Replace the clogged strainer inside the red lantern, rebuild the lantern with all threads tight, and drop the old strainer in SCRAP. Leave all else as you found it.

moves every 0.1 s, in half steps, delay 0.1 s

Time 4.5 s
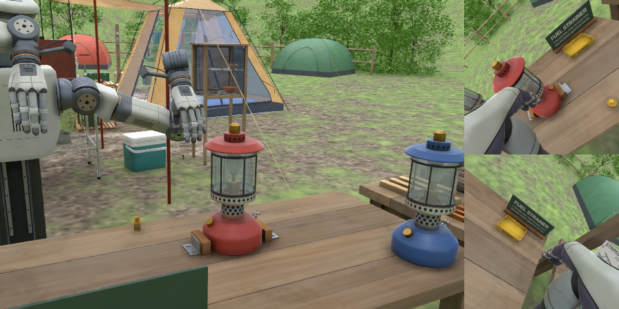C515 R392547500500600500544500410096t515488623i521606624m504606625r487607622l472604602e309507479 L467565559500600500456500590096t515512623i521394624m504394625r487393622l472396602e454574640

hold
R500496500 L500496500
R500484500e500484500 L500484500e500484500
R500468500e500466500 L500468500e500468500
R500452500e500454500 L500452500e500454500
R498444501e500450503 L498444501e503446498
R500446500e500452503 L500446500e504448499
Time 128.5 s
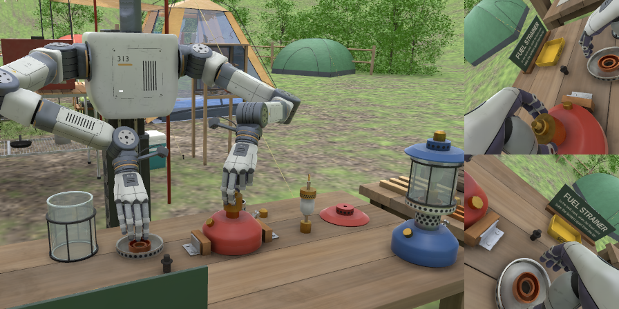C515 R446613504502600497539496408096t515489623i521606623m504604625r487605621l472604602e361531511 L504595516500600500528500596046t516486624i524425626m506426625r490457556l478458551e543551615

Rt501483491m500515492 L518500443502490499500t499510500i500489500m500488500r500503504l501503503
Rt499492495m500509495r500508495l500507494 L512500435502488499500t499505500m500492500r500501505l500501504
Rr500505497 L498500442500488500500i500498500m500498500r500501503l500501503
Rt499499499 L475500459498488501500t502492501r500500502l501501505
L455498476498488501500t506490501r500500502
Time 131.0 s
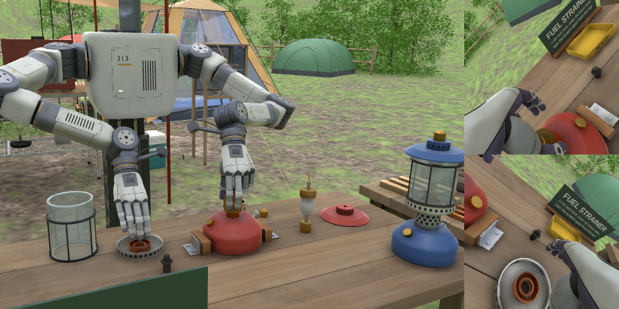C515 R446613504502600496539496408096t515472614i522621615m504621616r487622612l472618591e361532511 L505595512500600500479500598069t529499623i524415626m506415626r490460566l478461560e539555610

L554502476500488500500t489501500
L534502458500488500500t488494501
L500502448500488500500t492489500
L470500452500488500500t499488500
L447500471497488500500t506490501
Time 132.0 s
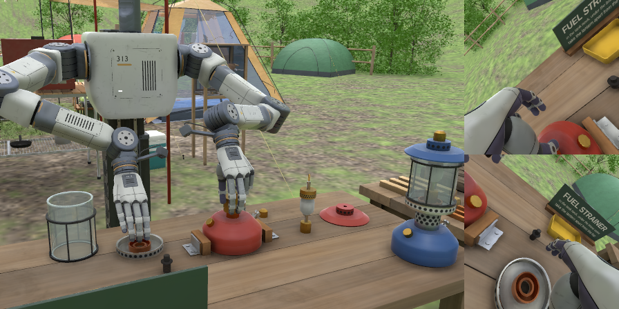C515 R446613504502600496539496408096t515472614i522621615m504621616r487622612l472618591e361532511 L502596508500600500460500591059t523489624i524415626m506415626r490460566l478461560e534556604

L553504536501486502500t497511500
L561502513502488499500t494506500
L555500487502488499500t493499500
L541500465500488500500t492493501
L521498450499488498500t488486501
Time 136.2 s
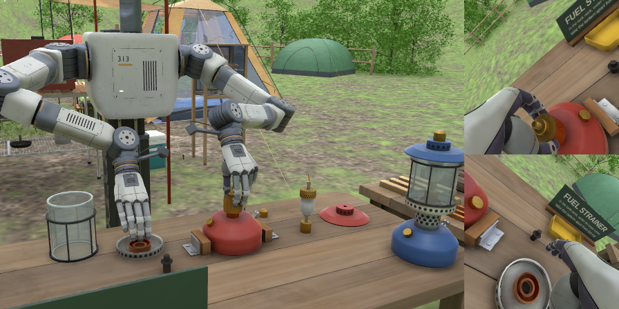C515 R446613504502600496539496408096t515472614i522621615m504621616r487622612l472618591e361532511 L505596516500600500466500594038t521482624i523428625m505430625r490459557l479459552e539556612

L497498500500534500500t494461486i498521494l500499499e515482514
L497498500498526501500
L497498500498518501500t492461486r500498499
L497498500498516501500
L497498500500516500500t489461486
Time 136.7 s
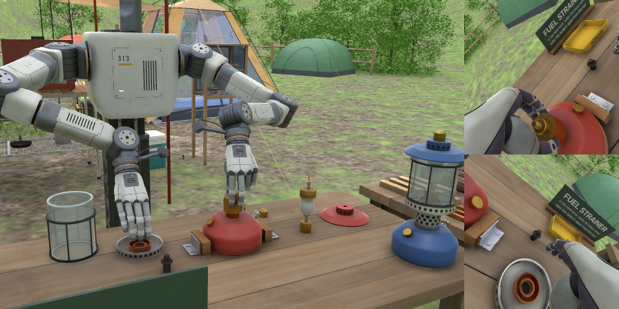C515 R446613504502600496539496408096t515472614i522621615m504621616r487622612l472618591e361532511 L504596516500600500487500599038t522482624i523428625m503430625r490457556l478458551e541554614

L500500500500500500500
Lt487461486m502518493
L500500500
Lt486461486
hold
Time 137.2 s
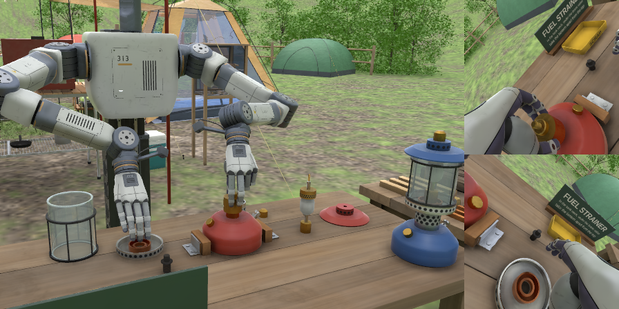C515 R446613504502600496539496408096t515472614i522621615m504621616r487622612l472618591e361532511 L504596516500600500486500599038t521482624i524428625m504430625r490457556l478458551e541554614

Rt500502501i500496502m500497502r500498502l500499501 Lt491464488i498519495m501517493
R500514500t500505503i500493504m500495503r500496503l500497503 L500500500t494484497i499509499m501508498
R500534500m500495504r500495504 Lt500501500i500499500m500499500
R500550500i500495503m500495503r500495503l500496503 Lt500503500i500498500m500498500
R500554497t500502501i500496503m500495503r500495503l500496503 Lt499504500i500496500m500496500
R502538499t500502501i500496503m500494503r500495503l500496504 L500490500t496510500i500487500m501487500r500501502l500501501
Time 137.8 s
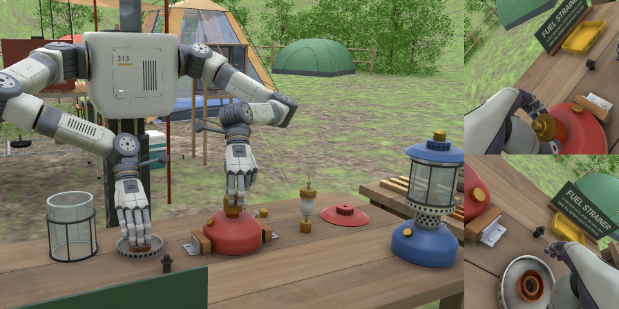C515 R446620504501600496539496408096t515478617i521613620m504614621r487616616l472613595e363536512 L504596516500600500487500599043t523485624i523426625m504428625r490457556l478458551e541554614

Rt500503502i500495503m500495503r500496503l500494505 L501476502t495521500i500477500m501475500r500502506l501502505
R500502500t500503502i500495503m500495503r500495503 L501452509t495516500i500482500m502480500r500501504l500501504
Rt500503502i500499500m500495502r500495503l500496503 L501432522t496508499r500503504l500501503
Rt500503502m500495501r500494502l500495503 L503436555r500502504l501502503
Rt500503501i499497501m500499500r500493501l500494503 L503462594500498500500t499499500
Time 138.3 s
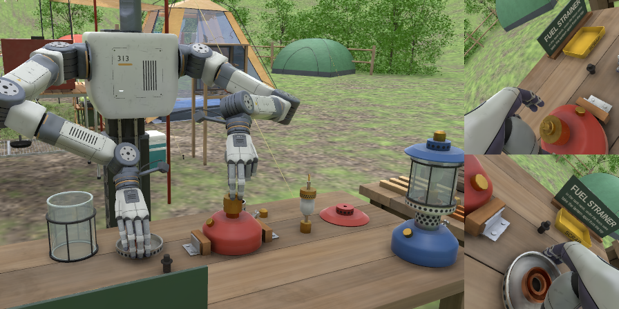C515 R446623504502600496539496408096t515480619i522610622m504607625r487608621l472606601e363538513 L504586519500600500488500599085t516503624i524404626m506404626r490460562l478460555e544549617

Rt500507502i499494503m500499500 L506508614l501501502
Rt500510502i500493503m500498500 L505550617r500500502l500500501e527494609
Rt499508502i500492503m500496501 L506580607l500500501
Rt499506502 L505588595r500499501l500499501
L503578579
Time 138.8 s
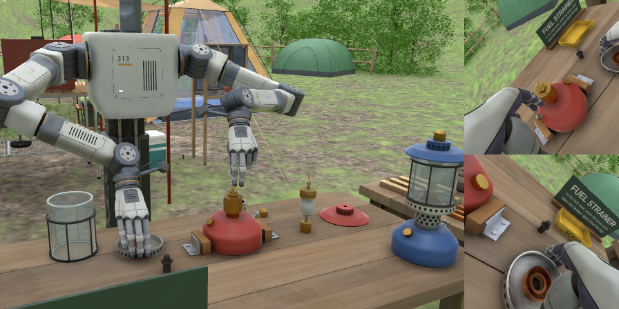C515 R446623504502600496539496408096t516484620i522610622m504608625r487603622l472601604e363538512 L506594546500600499487501599084t515503624i524404626m506404626r490461566l479462558e550548642

L503560562502500499500l500499501
L502536538
L501516514
Rt498505501r501498500
hold
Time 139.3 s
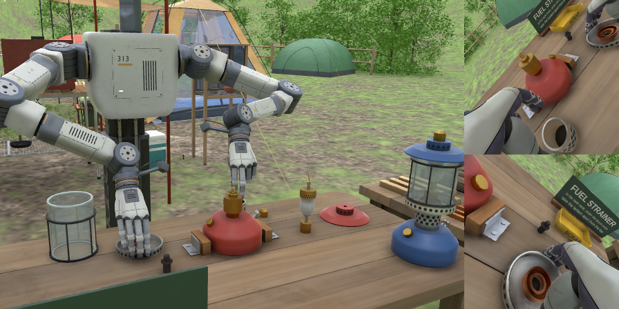C515 R446623504502600496539496408096t516483621i522610623m504608625r487603622l472601604e363538512 L506605557500600500487500599084t515503624i524404626m506404626r490460566l479461559e549548651

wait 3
L502500499
Rt498505501m501496501r500497501
L502500499
hold
hold
L500520500500498500500t500498500i500501500m501502500
L500540500500496500500t500495500i500503500m501504500
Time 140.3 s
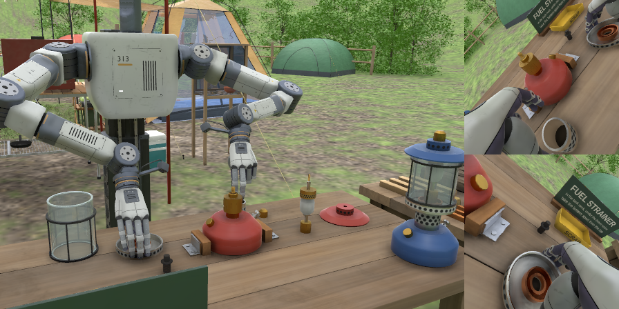C515 R446623504502600496539496408096t515483620i522610623m504608625r487602622l472601604e363538512 L506606557500600500486500599083t516502624i524404626m506404626r490460566l479461560e549549651

L498554501i500503500m500504500
L498550501t499495500i500503500m500505500
L500534500500498500500t499495500i500503500m500505500
Lt500495500i500503500m500505500
L500500500t500496500i500503500m500505500
